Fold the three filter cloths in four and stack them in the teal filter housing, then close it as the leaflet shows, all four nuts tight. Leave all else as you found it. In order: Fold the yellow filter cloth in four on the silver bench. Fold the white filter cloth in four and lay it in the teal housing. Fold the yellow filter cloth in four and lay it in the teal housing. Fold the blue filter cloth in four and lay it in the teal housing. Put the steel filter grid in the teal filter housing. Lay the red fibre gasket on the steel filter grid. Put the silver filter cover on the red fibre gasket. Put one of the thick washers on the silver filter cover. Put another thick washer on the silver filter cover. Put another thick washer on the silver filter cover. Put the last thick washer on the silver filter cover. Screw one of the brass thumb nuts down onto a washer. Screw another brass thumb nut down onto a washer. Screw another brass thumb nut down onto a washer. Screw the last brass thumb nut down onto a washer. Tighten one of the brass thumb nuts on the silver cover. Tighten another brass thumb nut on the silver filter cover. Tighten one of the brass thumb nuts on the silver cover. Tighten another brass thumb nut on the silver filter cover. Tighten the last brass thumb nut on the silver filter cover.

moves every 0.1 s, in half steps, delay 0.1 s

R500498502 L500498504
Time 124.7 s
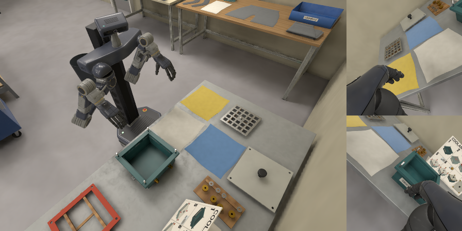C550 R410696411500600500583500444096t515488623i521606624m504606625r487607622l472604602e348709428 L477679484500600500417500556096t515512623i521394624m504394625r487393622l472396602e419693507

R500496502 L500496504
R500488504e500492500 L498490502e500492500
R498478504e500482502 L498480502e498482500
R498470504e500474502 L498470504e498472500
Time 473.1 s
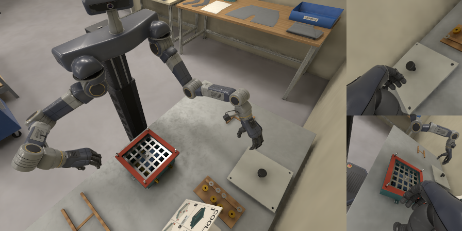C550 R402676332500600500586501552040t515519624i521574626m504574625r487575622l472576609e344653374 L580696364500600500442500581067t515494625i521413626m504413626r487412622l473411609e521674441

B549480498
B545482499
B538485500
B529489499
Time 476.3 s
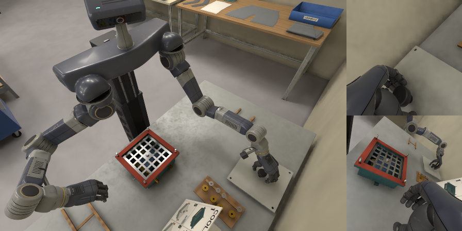C550 R415676303500600500586501551040t515519624i521574626m504574625r487575622l472576609e357653345 L595721335500600500441500581057t515489625i521417626m504417625r487416622l473417611e531680415

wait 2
Lt500496500i500504500m500504500r500504500l500497498
Lt500495500i500505500m500505500r500505500l500497498
Lt500495500i500505500m500505500r500505500l499497498
Lt500496500i500505500m500505500r500505500l499497498
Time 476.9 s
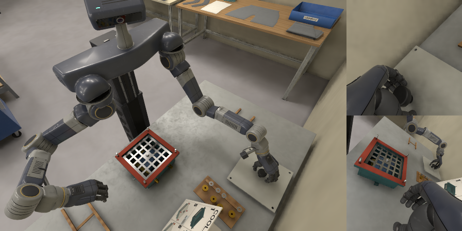C550 R415676303499600500586501551040t515519624i521574626m504574625r487575622l472576609e357653345 L595721335500600500441500581051t515486625i521420626m504420625r487419622l474417611e531680416

Lt500496500i500505500m500505500r500505500l499497498
Lt500496500i500506500m500505500r500505500l499497498
Lt500496500i500506500m500505500r500505500l499492498
Lt500496500i500506500m500505500r500505500
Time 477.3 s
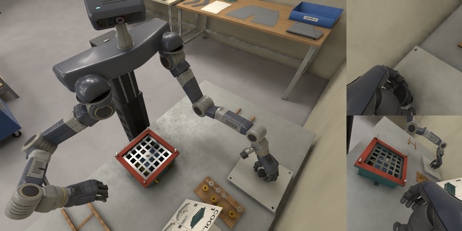C550 R415676303499600500586501551040t515519624i521574626m504574625r487575622l472576609e357653345 L595721335500600500441500581040t515481625i521427626m504426625r487425622l473418611e531680415

Lt500496500i500506500m500505500r500505500
Lt500495500i500506500m500505500r500505500
Lt500495500i500506500m500505500r500505500
Lt500495500i500506500m500505500r500506500
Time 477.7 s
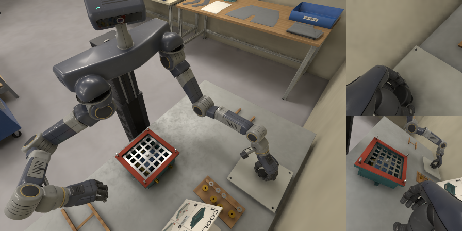C550 R415676303499600500586501551040t515519624i521574626m504574625r487575622l472576609e357653345 L595721335500600500441500581029t515477625i521434626m504432625r487432622l472410609e531680415

Lt500495500i500506500m500505500r500506500
Lt500500499i500501499m500505500r500506500
Li500501499m500505500r500506500
Lm500505500r500506500
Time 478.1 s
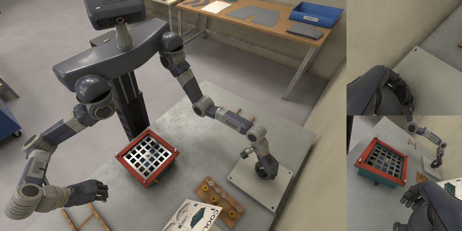C550 R415676303499600500586501551040t515519624i521574626m504574625r487575622l472576609e357653345 L595721335500600500441500581022t515474625i521437626m504438625r487438622l472410609e531680415

Lm500505500r500506500
Lt500501500m500505500r500506500
Lt500492499i500505499m500502499r500501500
Lt502475492i499514495m500505496l501501500
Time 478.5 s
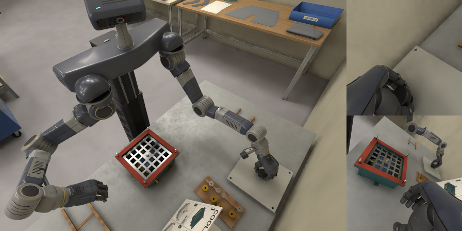C550 R415676303499600500586501551040t515519624i521574626m504574625r487575622l472576609e357653345 L595721335500600500441500581020t515475624i521437626m504443626r488446622l472410609e531680415

Lt503468488i499517493m500507495
Lt503471489i499516494m500508496l500502501
Li499516494m501510496r500501500l500502501
Lt502474491
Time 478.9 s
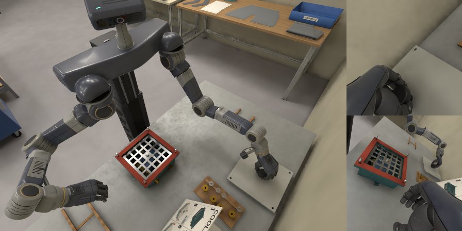C550 R415676303499600500586501551040t515519624i521574626m504574625r487575622l472576609e357653345 L595721335500600500441500581013t516469623i521440624m504443625r488446622l472411609e531680416

Ll501500500
hold
Lt503471489i499517494m500511495
Lt503467486i499519492m500512494
Lt504464483i499522491m501513493
Lt504463482i500523490m502513493
hold
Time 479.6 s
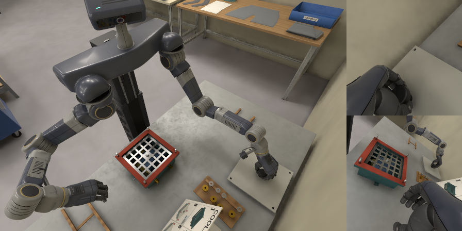C550 R415676303499600500586501551040t515519624i521574626m504574625r487575622l472576609e357653345 L595721335501600499441501581013t515469623i518440624m503444625r488447622l472412609e530681416

Li503524490
hold
hold
Lt501466483i496523490m501515492
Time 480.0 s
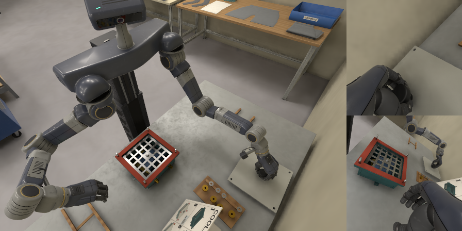C550 R415676303499600500586501551040t515519624i521574626m504574625r487575622l472576609e357653345 L595721335501600499441501581011t517467622i524440624m504443625r488447622l472412609e531681416

hold
hold
Lt504467484m500517491
hold
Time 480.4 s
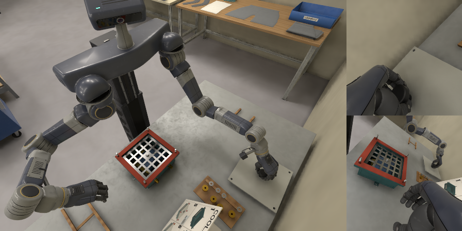C550 R414676302499600500586501551040t515519624i521574626m504574625r487575622l472576609e357653345 L595721335501600500441501581012t515467622i519440624m505441625r488447622l472412609e530681416

L500494506
L500488504
L498486504
L498482504
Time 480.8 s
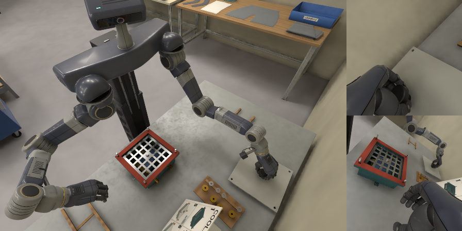C550 R415676303499600500586501551040t515519624i521574626m504574625r487575622l472576609e357653345 L595721335500600500441501581010t514467622i518440624m500444624r488447622l472412609e530681416

L498478504
L498476502
L498478502
L498472502t503467485i502524490
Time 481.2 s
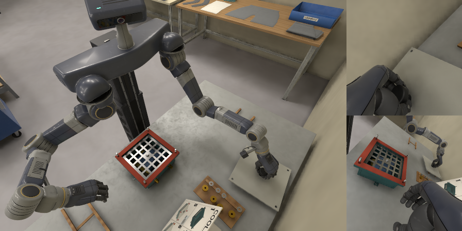C550 R415676302499600500586501551040t515519624i521574626m504574625r487575622l472576609e357653345 L595720335500600500441500581010t514467622i518440624m500445624r488448622l472412609e531681416

L498472504
L498476504
L498480504
L498478504
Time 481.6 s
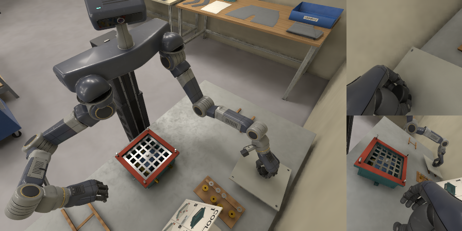C550 R415676302499600500586501551040t515519624i521574626m504574625r487575622l472576609e357653345 L594716335500600500441500581009t514466622i519440624m501445624r488448622l472412609e531680416

L498480504
L498486504
Lt502468485m504514492
hold
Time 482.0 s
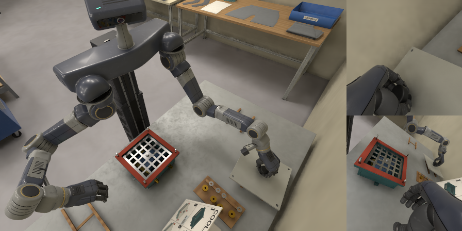C550 R415676303499600500586501551040t515519624i521574626m504574625r487575622l472576609e357653345 L594714336500600500441500581009t514466622i520440624m501445624r488448622l472412609e531680416

hold
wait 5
L498488504
Lt501469486m504515492
hold
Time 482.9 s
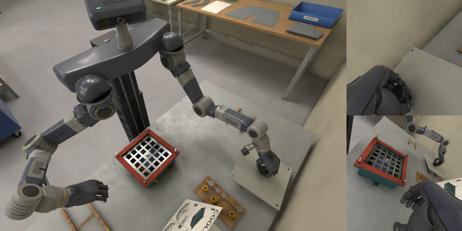C550 R415676302499600500586501551040t515519624i521574626m504574625r487575622l472576609e357653345 L594714336500600500441500581009t514466622i520440624m501445624r488448622l472412609e531680416

hold
L496486504502500496500t499467485m496513493
L494482504502500492500t500467485m496514492
L492476506502500488500
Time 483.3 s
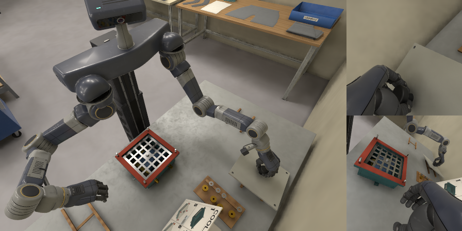C550 R415676303499600500586501551040t515519624i521574626m504574625r487575622l472576609e357653345 L594714336501600501441500581011t514467622i520440624m507443625r488447622l472411609e531680416

L488472510503502486500t503467485m501516491
L483466515503504486500
L481462517501504486500
L479462519502504490500
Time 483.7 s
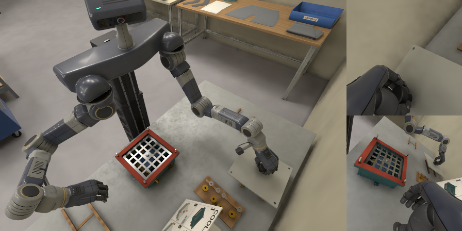C550 R415676302499600500586501551040t515519624i521574626m504574625r487575622l472576609e357653345 L592710337511599503442504582010t513467622i520440624m503444625r488447622l472411609e528683418

L479462521502506494500
L475460525500508498500
L469458529500510500500
L463456533500512500500
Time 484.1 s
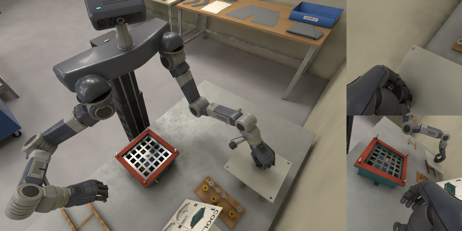C550 R415676302499600500586501551040t515519624i521574626m504574625r487575622l472576609e357653345 L588703341517599503446507584010t513467622i520440624m502445625r488447622l472411609e526686421

L459456536500514500500
L457462538500516500500
L459464538500516500500
L461470534500516500500t504468486m503515491
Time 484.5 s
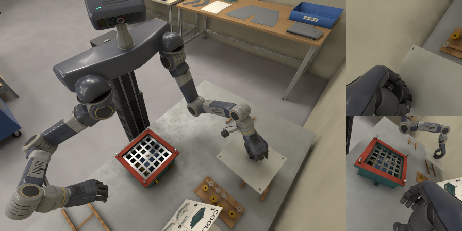C550 R415676303499600500586501551040t515519624i521574626m504574625r487575622l472576609e357653345 L580696348517599501455507589010t513467622i520440624m502445625r488447622l472411609e524689425

L461474532500514502500
L463478529500514502500
L463480527500516500500
L463480527500516500500
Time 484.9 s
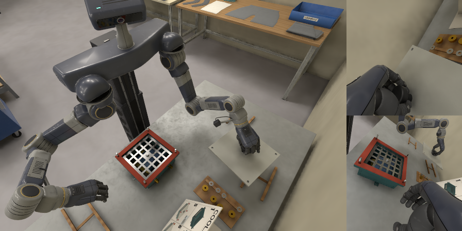C550 R415676303499600500586501551040t515519624i521574626m504574625r487575622l472576609e357653345 L571692355516599499465506594009t513467622i519440624m501446623r488447622l472411609e521692428

L461482526500516500500
L461482524500516500500
L459484524500516500500
L461482524500516500500
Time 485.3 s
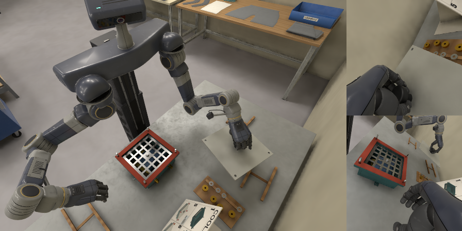C550 R415676303499600500586501551040t515519624i521574626m504574625r487575622l472576609e357653345 L563690360517599497477507597009t513467622i520440624m501446623r488447622l472411609e519694431

L461484522500518502500
L461484522500518502500
L459486522500516500500
L459486520500516500500
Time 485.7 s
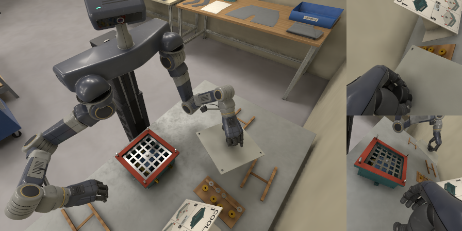C550 R415676303499600500586501551040t515519624i521574626m504574625r487575622l472576609e357653345 L555688364516599495490507599009t513467622i520440624m501446623r488447622l472411609e516695434

L457488518500518500500
L459488518500518500500
L459490518500518500500
L459490518500516500500
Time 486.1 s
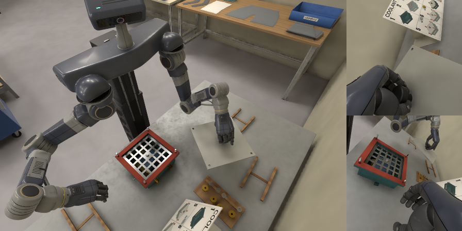C550 R415676303499600500586501551040t515519624i521574626m504574625r487575622l472576609e357653345 L547687367515599493501506600009t513467622i520440624m501446623r488447622l472411609e514697436

L457490518500516500500
L457490516500516502500
L457490516500516500500
L455492514500518500500
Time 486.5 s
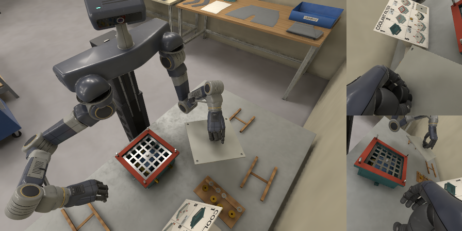C550 R415676303499600500586501551040t515519624i521574626m504574625r487575622l472576609e357653345 L537686370514599491515507599009t513467622i520440624m501446623r488447622l472411609e511698438

L454492512500518500500i500524489m504514492r500499500
L452492512500516500500
L452492512500516500500
L452492510498518502500t503467485m501513493
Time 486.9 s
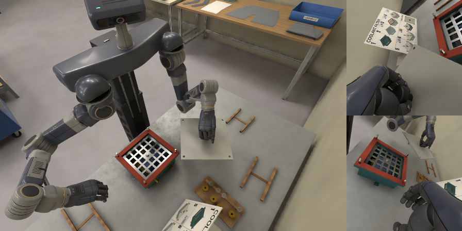C550 R415676303499600500586501551040t515519624i521574626m504574625r487575622l472576609e357653345 L527686372513599490528506596009t514467622i523441624m504445624r488447622l472411609e508699440

L450492508500518502500
L448492506500516500500
L448492504500516500500
L450492504500516500500
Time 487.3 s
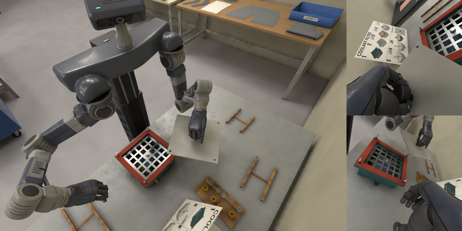C550 R415676303499600500586501551040t515519624i521574626m504574625r487575622l472576609e357653345 L516686373511599488540507591010t514467622i524442624m506445624r488447622l472411609e506699441

L448492504500516500500
L448492504500516500500
L448492502500516502500
L450492500498516502500t504467485i496524489m499513493
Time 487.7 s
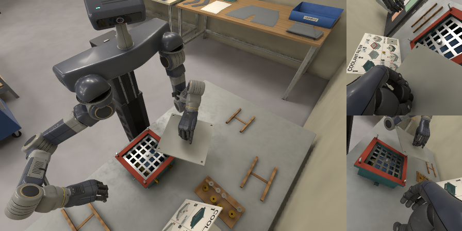C550 R415676303499600500586501551040t515519624i521574626m504574625r487575622l472576609e357653345 L505686373510599487551506586010t514467622i524442624m506445624r488447622l472411609e504700441

L450492500498516500500
L450492500500516500500
L450492498500516500500
L450492496500514500500t505467485m501514492
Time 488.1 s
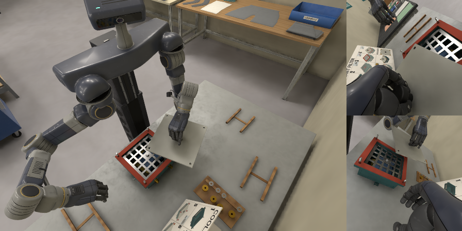C550 R415676303499600500586501551040t515519624i521574626m504574625r487575622l472576609e357653345 L494686372508599486561506579010t514467622i522441624m504445624r488447622l472411609e504700440

L448494496500514502500
L446494494498514502500
L446494492498514500500
L446492492500514500500
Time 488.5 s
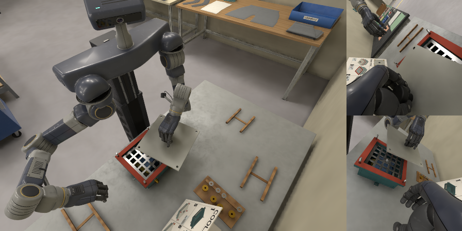C550 R415676303499600500586501551040t515519624i521574626m504574625r487575622l472576609e357653345 L484686371506599485569507572009t515467622i522441624m504446624r488447622l472411609e504699438

L446492490500514500500
L445494488500514500500
L447494486498514500500
L449494486498514502500
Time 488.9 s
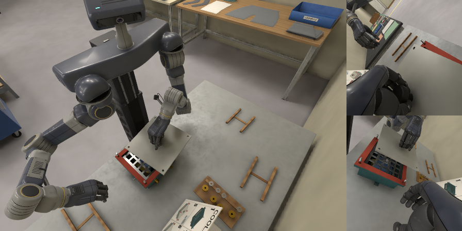C550 R415676303499600500586501551040t515519624i521574626m504574625r487575622l472576609e357653345 L470686368505599485577506564009t515467622i522441624m504446624r488447622l472411609e505698433

L451496486498512502500
L455500486500512500500
L463502487500510500500
L474502491498508502500
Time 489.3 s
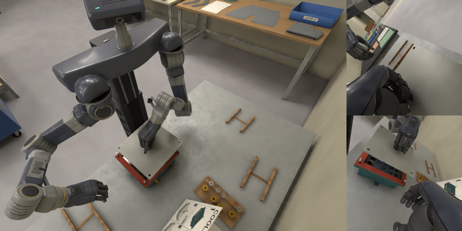C550 R415676303499600500586501551040t515519624i521574626m504574625r487575622l472576609e357653345 L459688363503599484583506556009t515467622i522441624m504446624r488447622l472411609e505696427

L482502495498506502500
L490500498
hold
hold
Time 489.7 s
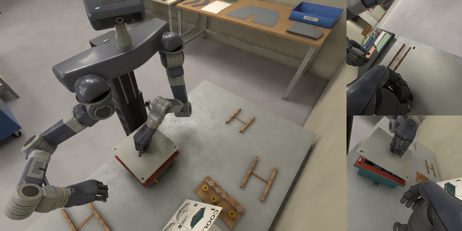C550 R415676303499600500586501551040t515519624i521574626m504574625r487575622l472576609e357653345 L455690361502599484585507552009t515467622i522441624m504446624r488447622l472411609e504696426

hold
hold
hold
L502492504
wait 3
L500494504498500498500t506467485i498525488
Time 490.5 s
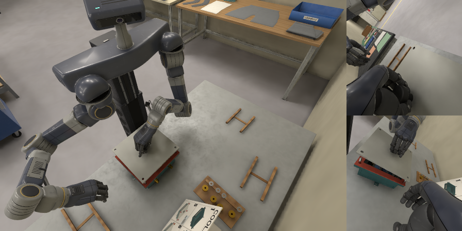C550 R415676303499600500586501551040t515519624i521574626m504574625r487575622l472576609e357653345 L455690361502599484585507552009t515467622i522441624m504446624r488447622l472411609e504696426

hold
L498492504498498498500
L498492504496498500500
L498494504494498500500
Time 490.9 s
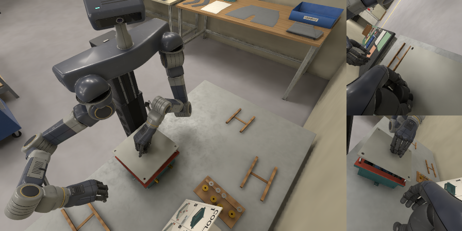C550 R415676303499600500586501551040t515519624i521574626m504574625r487575622l472576609e357653345 L455690361503598482585507553009t516468622i521441624m504446624r488447622l472411609e504696426

L500496504496498498500
L500496504498498498500
L498496502
L498496502498500500500
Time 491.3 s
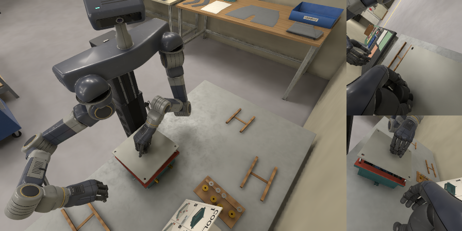C550 R415676303499600500586501551040t515519624i521574626m504574625r487575622l472576609e357653345 L455691361504598480584507553009t516468622i521441624m504446624r488447622l472411609e504697428

L500498504
L500498504498500500500
L500498504
L500498504
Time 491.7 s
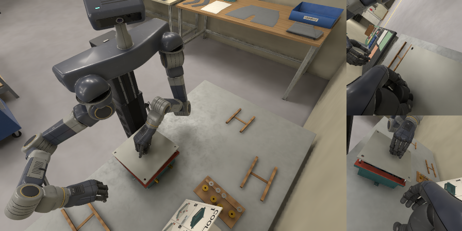C550 R415676303499600500586501551040t515519624i521574626m504574625r487575622l472576609e357653345 L455692361504598479584508553009t516468622i521441624m504446624r488447622l472411609e503697429

hold
L500494504
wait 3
Lt504467485m501512493
hold
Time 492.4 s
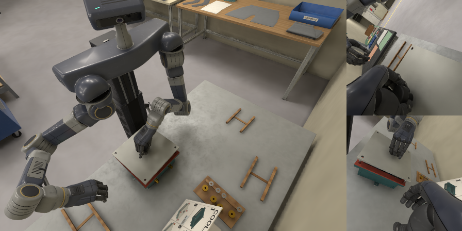C550 R415676303499600500586501551040t515519624i521574626m504574625r487575622l472576609e357653345 L455692361504598479584508553009t516468622i521441624m504446624r488447622l472411609e503698430

hold
Lt504467485m503513493
hold
hold
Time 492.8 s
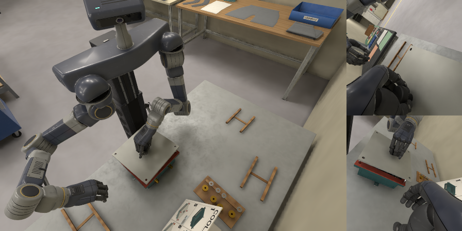C550 R415676303499600500586501551040t515519624i521574626m504574625r487575622l472576609e357653345 L455692361504598479584508553009t515468622i520441624m501447623r488447622l472411609e503698430

Lm504514492
hold
hold
Lt503467485m503513493
